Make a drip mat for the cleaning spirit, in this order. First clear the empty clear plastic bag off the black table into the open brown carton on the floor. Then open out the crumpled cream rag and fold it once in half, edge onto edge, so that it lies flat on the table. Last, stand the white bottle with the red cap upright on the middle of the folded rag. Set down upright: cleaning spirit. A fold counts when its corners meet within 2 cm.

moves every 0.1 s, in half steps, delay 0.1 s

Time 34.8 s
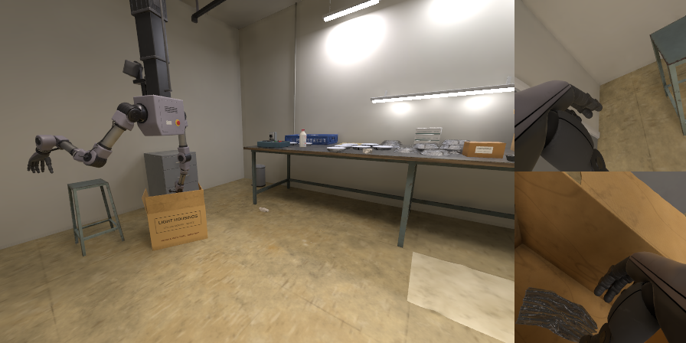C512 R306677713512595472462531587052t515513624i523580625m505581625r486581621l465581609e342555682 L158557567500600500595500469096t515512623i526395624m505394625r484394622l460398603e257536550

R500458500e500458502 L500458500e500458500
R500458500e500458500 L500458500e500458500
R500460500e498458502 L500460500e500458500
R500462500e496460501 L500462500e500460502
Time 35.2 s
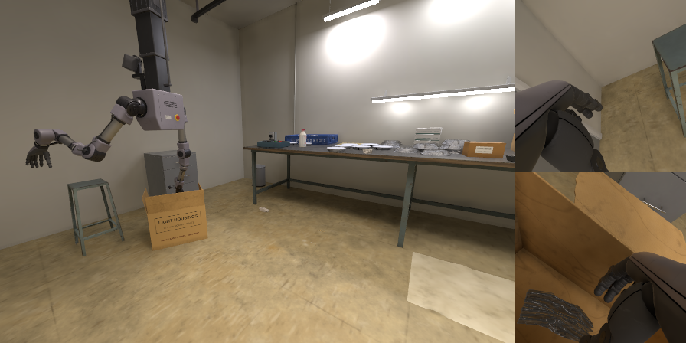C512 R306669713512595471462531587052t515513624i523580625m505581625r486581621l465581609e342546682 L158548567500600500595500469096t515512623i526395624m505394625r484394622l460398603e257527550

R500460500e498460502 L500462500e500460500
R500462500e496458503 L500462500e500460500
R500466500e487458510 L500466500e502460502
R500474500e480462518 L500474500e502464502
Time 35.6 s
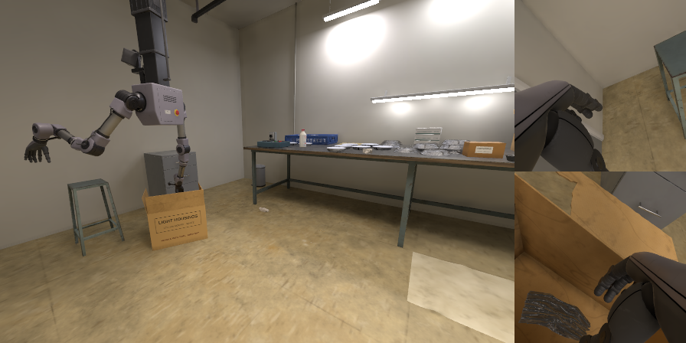C512 R306661713512595472462531587052t515513624i523580625m505581625r486581621l465581609e341539682 L158541567500600500595500469096t515512623i526395624m505394625r484394622l460398603e257521550

R500484500e486476512 L500484500e502478500
R500492500e498490504 L500492500e500492500
hold
hold
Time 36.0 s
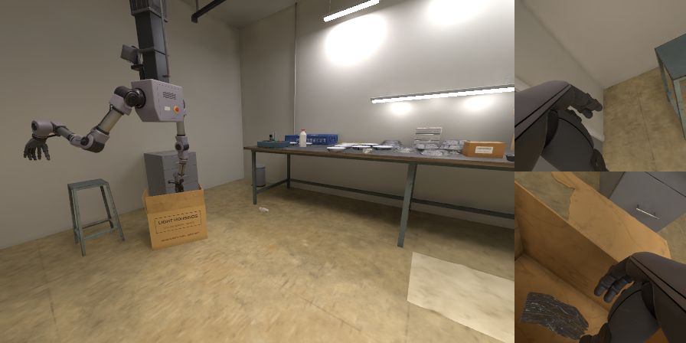C512 R306658713512595472462531587052t515513624i523580625m505581625r486581621l465581609e339534685 L158538567500600500595500469096t515512623i526395624m505394625r484394622l460398603e257516550

R500500500
hold
hold
R500492502 L502498502
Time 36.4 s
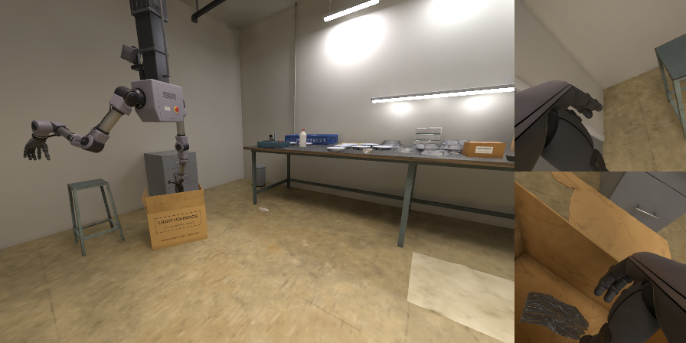C512 R306658713512595472462531587052t515513624i523580625m505581625r486581621l465581609e339534684 L158538567500600500595500469096t515512623i526395624m505394625r484394622l460398603e257516550

R500478502 L503494506
R500458500 L505490511
R502440498 L506486515
R502420498 L509482523
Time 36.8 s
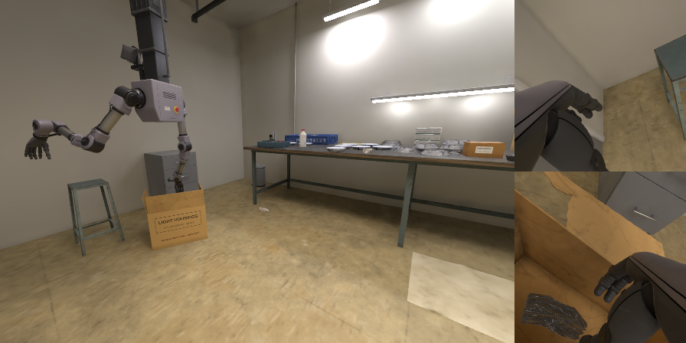C512 R306650713512595471462531587052t515513624i523580625m505581625r486581621l465581609e351533678 L159536569500600500595500469096t515512623i526395624m505394625r484394622l460398603e257516552

R500404498 L511478528
R500392500 L510474530
R498388500 L510472530
R496390501500498500500 L510474530
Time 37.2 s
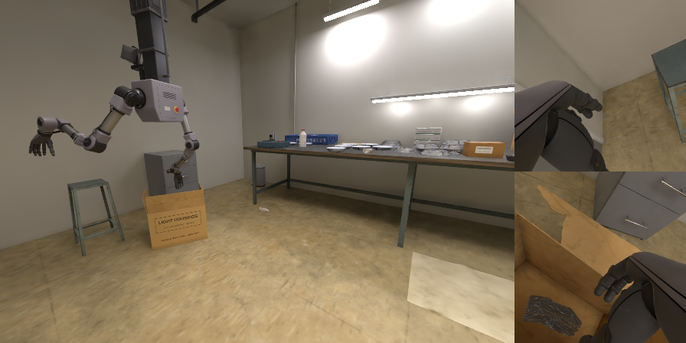C512 R306628713512595471462531587052t515513624i523580625m505581625r486581621l465581609e368529672 L162530575500600500595500469096t515512623i526395624m505394625r484394622l460398603e257517556

R492392503500496500500 L510476530500502500500
R479400503502492502500 L512476530500504500500
R461406503501486504500 L510474530500508500500
R443416505501478506500 L511474528502512500500
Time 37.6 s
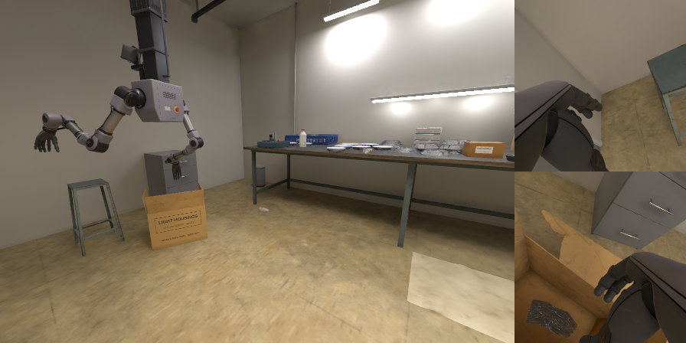C512 R302606713512595473456530585052t515513624i523580625m505581625r486581621l465581609e375526670 L164525582500600500594500466096t515512623i526395624m505394625r484394622l460398603e256517562

R425422507501472508500 L509474527502516502500
R414428507503468508500 L511476528502518502500
R412432507503466508500 L511476528502518500500
R410432507503466510500 L511476528504518500500
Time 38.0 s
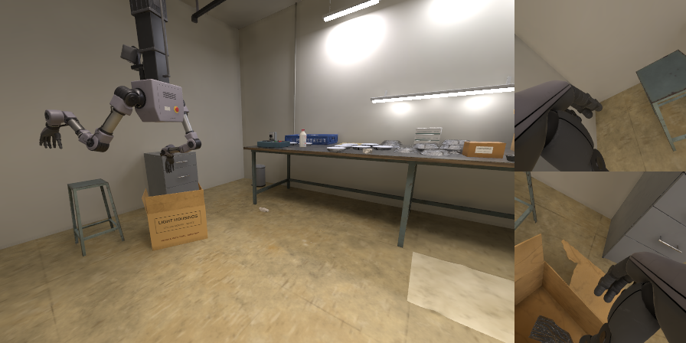C512 R285591715512597477436525573052t515513624i523580625m505581625r486581621l465581609e367529671 L166520587498600501589502455096t515512623i526395624m505394625r484394622l460398603e254517564

R412432507503466510500 L511476528504518502500
R415432505503466508500 L511476528502518502500
R415432505503466510500 L511476528502520502500
R412432507501466510500 L509476527502520502500
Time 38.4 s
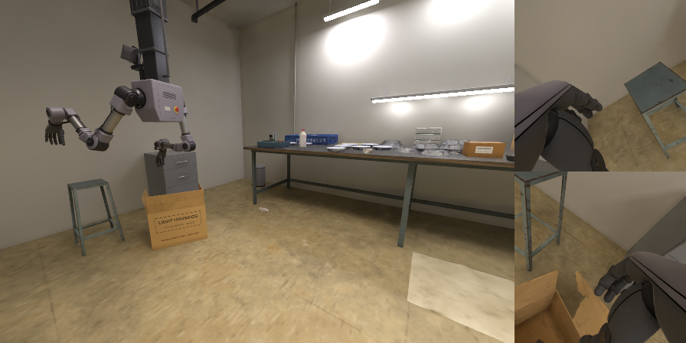C512 R266576716510598483418518555052t515513624i523580625m505581625r486581621l465581609e353533675 L169515594497600503582505443096t515512623i526395624m505394625r484394622l460398603e253516566

R414432507501466510500 L509478525502518500500
R414430507503466510500 L511476528504518500500
R417428504503466510500 L511476528504518500500
R427428501503468510500 L511476526504518502500
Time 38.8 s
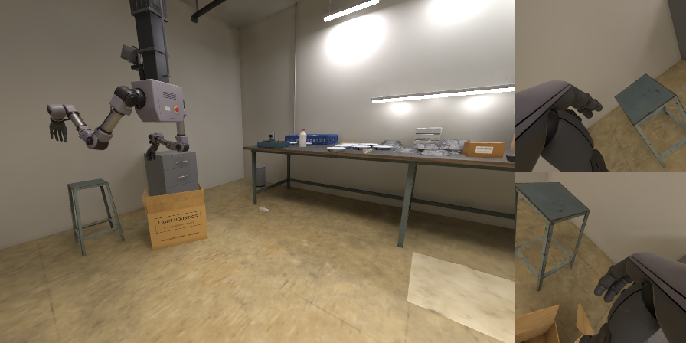C512 R250563718507599486407512535052t515513624i523580625m505581625r486581621l465581609e340534681 L171510599496600505574506434096t515512623i526395624m505394625r484394622l460398603e251514568

R434420500504466513500 L511476528506518503500
R444416497504466513500 L511476528506518501500
R451412492506464515500 L511476526508520501500
R455412492506466515500 L511476526508520501500
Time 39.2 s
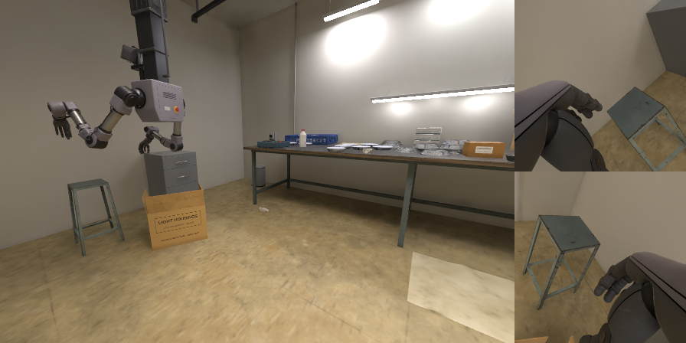C512 R234543717500600492400501507052t515513624i523580625m505581625r486581621l465581609e322531688 L173505606496599511563511423096t515512623i526395624m505394625r484394622l460398603e248512569

R459412491506466515500 L511476526508518501500
R459410493506466515500 L511476528510518501500
R459410493506466515500 L511476528510518501500
R459410491506464515500 L511476526508518501500
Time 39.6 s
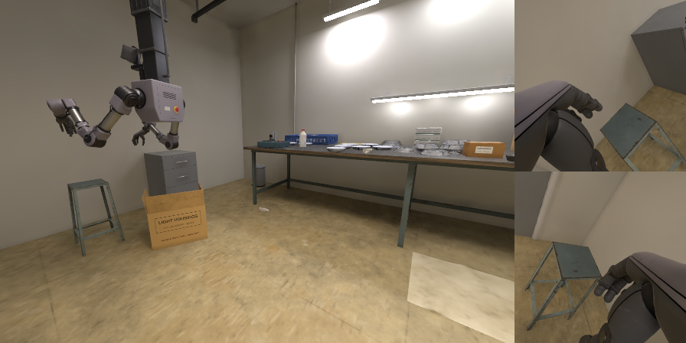C512 R225524715491599496402490481052t515513624i523580625m505581625r486581621l465581609e309527695 L176499612497598517551516416096t515512623i526395624m505394625r484394622l460398603e246510570

R459414491506466513500 L509476525508518501500
R459410493506466515500 L511476528508520501500
R457410493504464515500 L509476527508520501500
R461416493504466513500 L509478525508516501500
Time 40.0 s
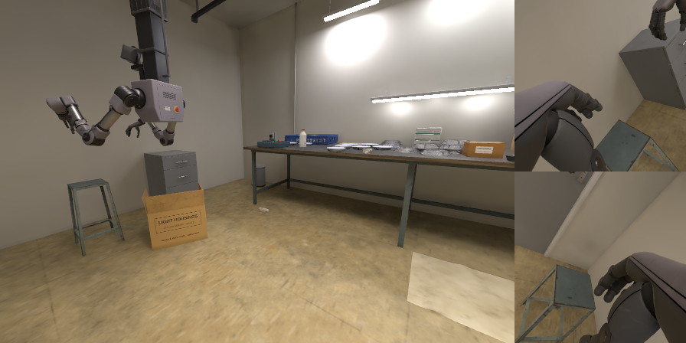C512 R216504713481598497412482455052t515513624i523580625m505581625r486581621l465581609e296518703 L178494617499597523539521410096t515512623i526395624m505394625r484394622l460398603e243507572

R467428494504472513500 L509480521508514501500
R474442495503478510500 L508484517506512501500
R482462496503486506500 L505490511504508500500
R490478499501492504500 L503494506
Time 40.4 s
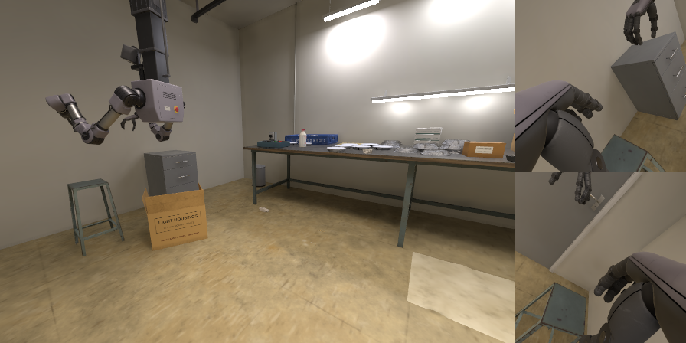C512 R210492713475597497423478441052t515513624i523580625m505581625r486581621l465581609e287510707 L179491621500596527531526408096t515512623i526395624m505394625r484394622l460398603e242506573

L502498502502502500500
R500498500
hold
hold
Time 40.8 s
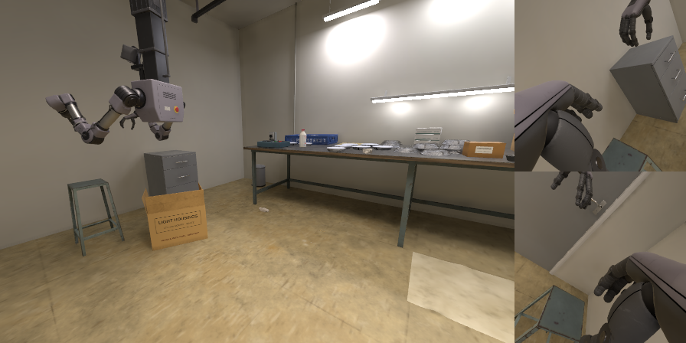C512 R209491712474597496424477440052t515513624i523580625m505581625r486581621l465581609e287509708 L180490622500596528530526408096t515512623i526395624m505394625r484394622l460398603e242506573

B500499499
B499497497
B498494495
B497490492
B496487489
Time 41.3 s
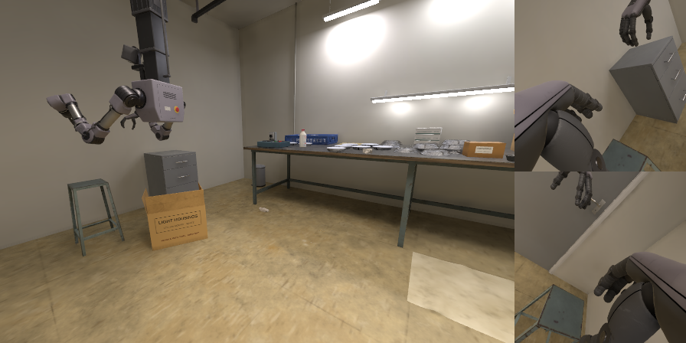C512 R211491715474597496423477441052t515513624i523580625m505581625r486581621l465581609e289509711 L181490625500596528529526408096t515512623i526395624m505394625r484394622l460398603e242506576

L500500502 B494484486
B493481483
B492477480
B491474478
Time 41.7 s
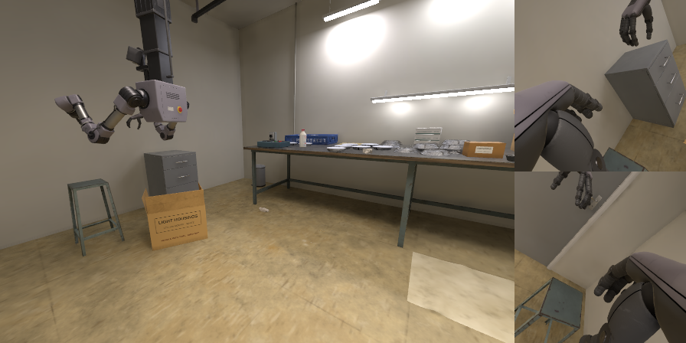C512 R218491724474597497421477443052t515513624i523580625m505581625r486581621l465581609e296509717 L185490635501596528526526407096t515512623i526395624m505394625r484394622l460398603e244506584

B490472476
B489468472
B488465469
B486463468
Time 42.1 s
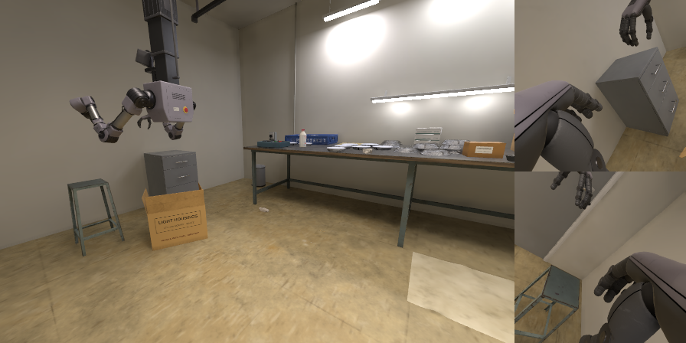C512 R237491745474597499416477450052t515513624i523580625m505581625r486581621l465581609e316509733 L195490660504596527517526405096t515512623i526395624m505394625r484394622l460398603e251506606

B485460465
B484457462
B484454460
B482451458
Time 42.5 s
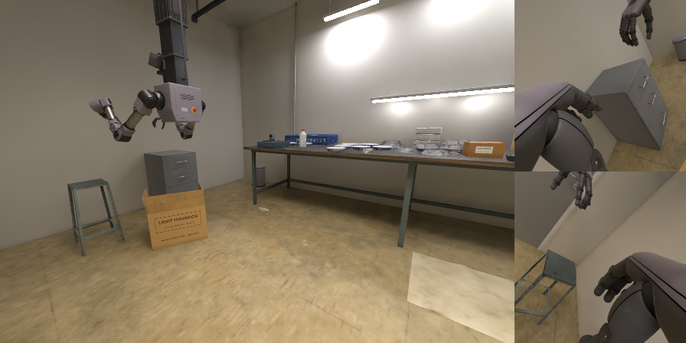C512 R262491769474597502411477460052t515513624i523580625m505581625r486581621l465581609e340509749 L212490688507596527507526404096t515512623i526395624m505394625r484394622l460398603e262506629

B481449455
B480448454
B479445452
B478443450
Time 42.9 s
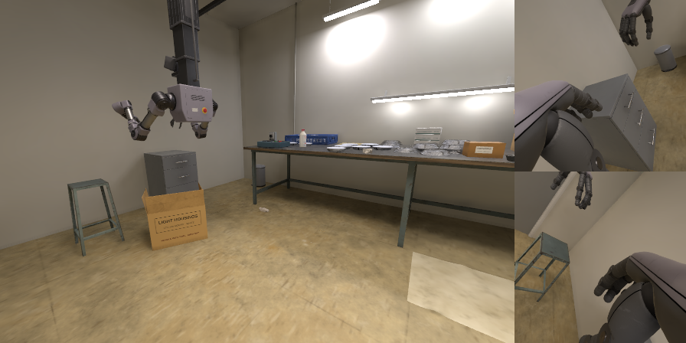C512 R297491795474597506407477472052t515513624i523580625m505581625r486581621l465581609e373509765 L237490722510596526494526404096t515512623i526395624m505394625r484394622l460398603e279506657

B478441448
B477440447
B476437444
B475435443
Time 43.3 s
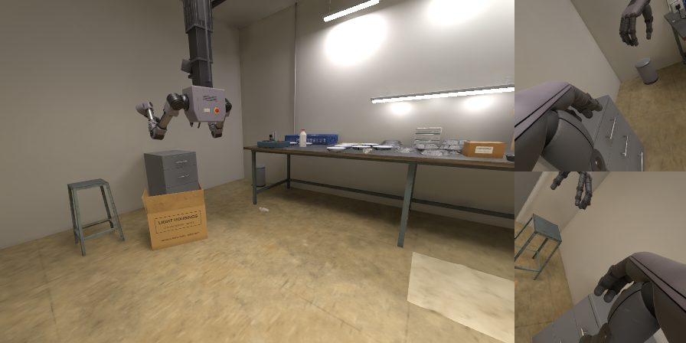C512 R342490819475596510404477486052t515513624i523580625m505581625r486581621l465581609e413509778 L271490756514596524480526406096t515512623i526395624m505394625r484394622l460398603e303506686

B474433442
B474434442
B474433440
B474432440
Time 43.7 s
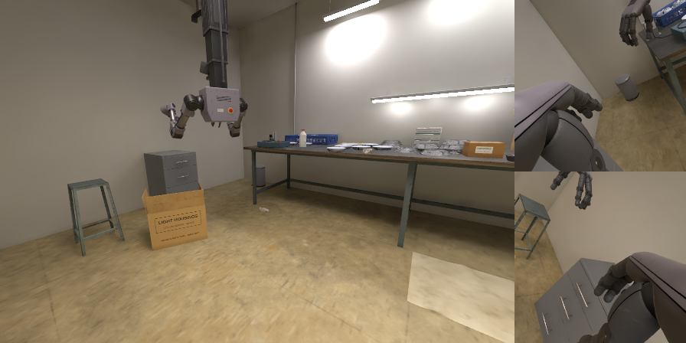C512 R397491838478597514403477504052t515513624i523580625m505581625r486581621l465581609e459509784 L316490788518596521463526411096t515512623i526395624m505394625r484394622l460398603e335506713

B473430439
B472430438
B472429437
B472428436
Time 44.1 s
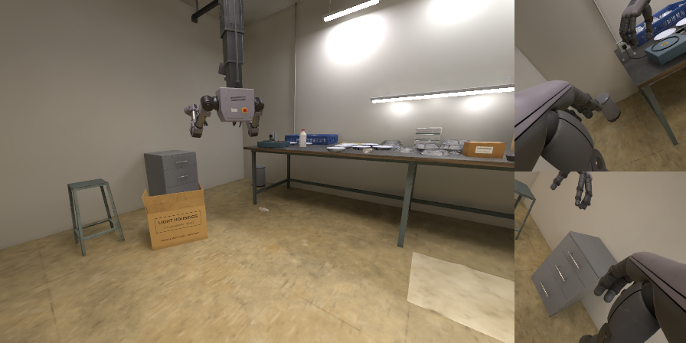C512 R457490846480596518405477521052t515513624i523580625m505581625r486581621l465581609e509509782 L368490812521596517447526419096t515512623i526395624m505394625r484394622l460398603e374506736

B472429437
L498500500500500500500 B471427436
B472428437
B472428436
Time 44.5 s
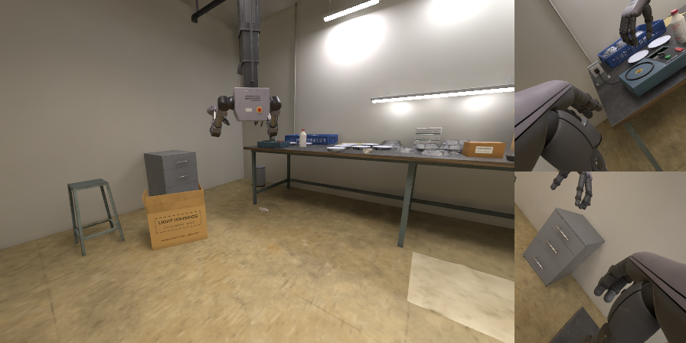C512 R511490845484596521410477537052t515513624i523580625m505581625r486581621l465581609e546509774 L418490826524596513435526429096t515512623i526395624m505394625r484394622l460398603e406506748

B472428436
B471428436
B472430438
B472430438
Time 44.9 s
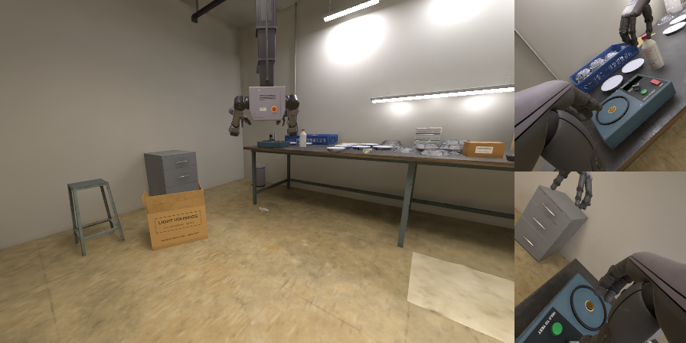C512 R580490829489597524420477555052t515513624i523580625m505581625r486581621l465581609e604509750 L485491830526596508421526445096t515512623i526395624m505394625r484394622l460398603e461506757

B473430439
B473430439
B474433441
B474434442
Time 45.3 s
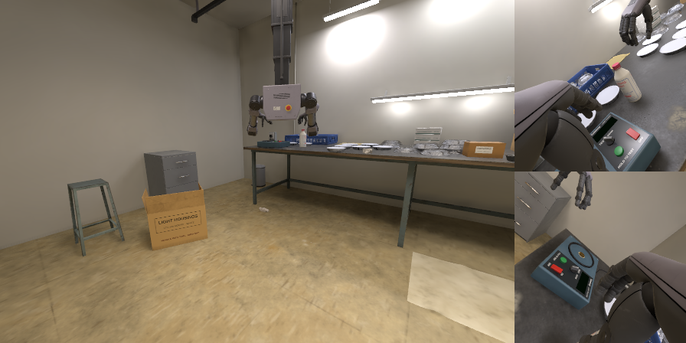C512 R635490804493597525431477569052t515513624i523580625m505581625r486581621l465581609e644509722 L542491823527596503412526460096t515512623i526395624m505394625r484394622l460398603e505506755

B475436443
B476436443
B476437444
B477440447
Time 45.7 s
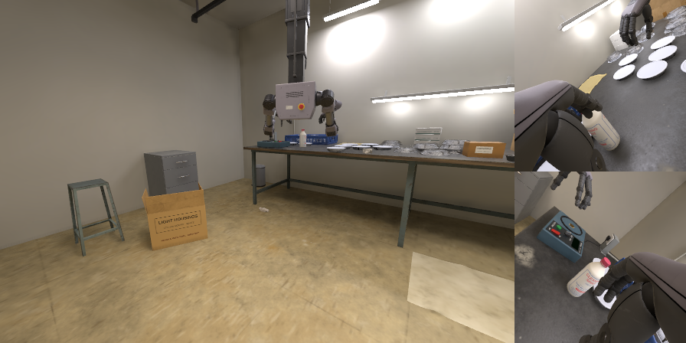C512 R681491772498597526444477580052t515513624i523580625m505581625r486581621l465581609e675509691 L592491807527596498407526476096t515512623i526395624m505394625r484394622l460398603e544506746

B478442449
B479443450
B479445452
B480447454
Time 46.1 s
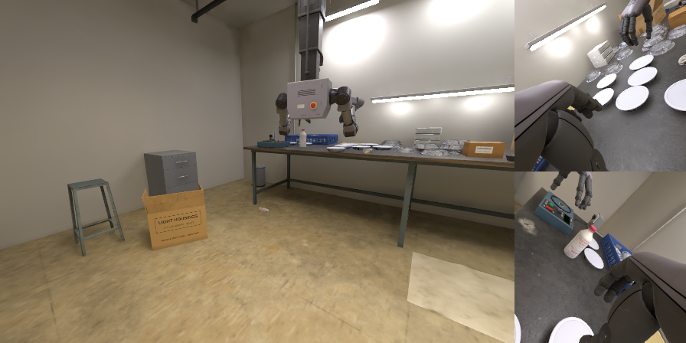C512 R716491738501597526457477587052t515513624i523580625m505581625r486581621l465581609e698509659 L634491786527596494404526490096t515512623i526395624m505394625r484394622l460398603e577506733

B481449456
B483453459
B483455460
B484458463
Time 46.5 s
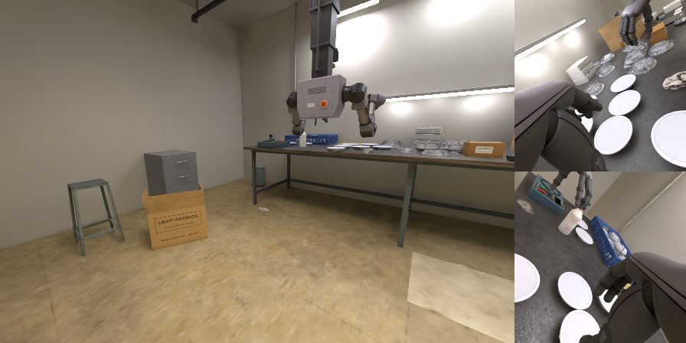C512 R743491704505597526469477592052t515513624i523580625m505581625r486581621l465581609e714509629 L667491762526596491403526502096t515512623i526395624m505394625r484394622l460398603e603506718

B485460464
B487463468
B488465470
B489469473
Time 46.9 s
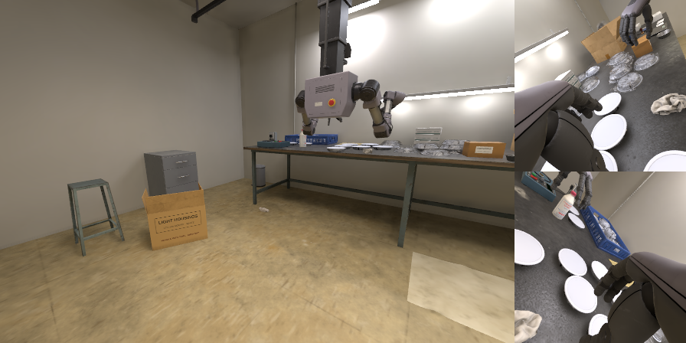C512 R758491679507597525477477595052t515513624i523580625m505581625r486581621l465581609e722509610 L688491743525596488404526511096t515512623i526395624m505394625r484394622l460398603e618506708

B490472475
B491475478
B492477481
B494481483
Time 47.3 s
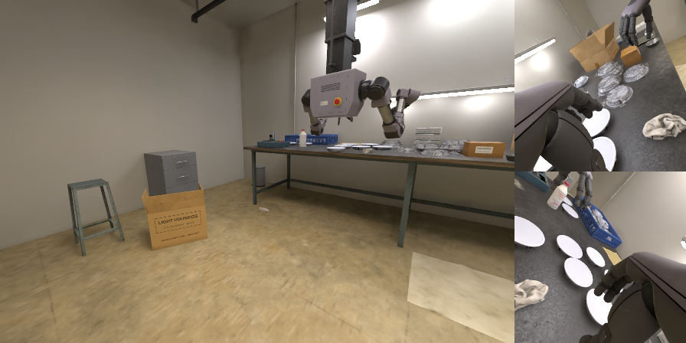C512 R771491655509597524485477596052t515513624i523580625m505581625r486581621l465581609e729509588 L706491725524596486405526519096t515512623i526395624m505394625r484394622l460398603e634506694

B495484486
B496488489
B497491492
B498494494
